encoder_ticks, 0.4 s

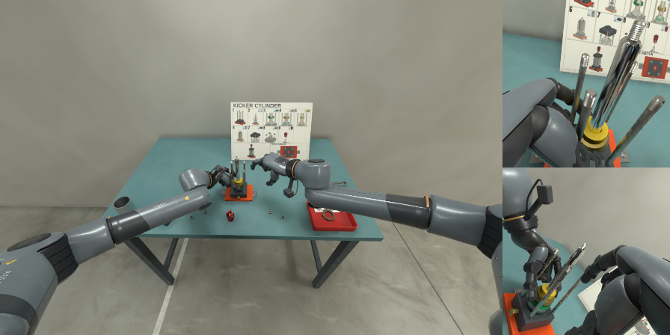R joints 54 63 -77 107 5 -13 72, 616 -40 167, 34 34 -88, 63 61 48, 43, tips 16 6 124, 27 87 125, 6 44 75, -13 40 67. L joints 40 48 -61 93 36 -29 96, 659 63 74, 6 -71 -70, -98 -19 11, 27, tips 17 -17 124, 26 -78 125, 6 -45 63, -14 -43 56. Torso joints 673. Base. Head 0 42. Camera 134 0 635, 74 0 -67, 0 -100 0
2666,2765,1174,3264,2105,1903,2873,43,16,6,124,27,87,125,6,44,75,-13,40,67,2508,2592,1350,3107,2453,1722,3136,27,17,-17,124,26,-78,125,6,-45,63,-14,-43,56,673,0,0,2048,2049,2526

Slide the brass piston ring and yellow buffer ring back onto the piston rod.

2666,2765,1174,3266,2104,1901,2873,43,17,5,124,27,86,125,6,44,75,-13,40,67,2500,2640,1366,3148,2476,1724,3133,38,17,-7,124,27,-87,124,6,-44,67,-14,-42,60,673,0,0,2048,2049,2526
